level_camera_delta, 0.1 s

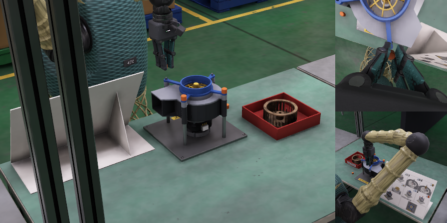R -42 746 1677, 0 100 0, -83 0 -56, 13. Base. Camera 987, -2 49 87, 100 4 0

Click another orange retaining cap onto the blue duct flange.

R500504500500500500494 B500500500
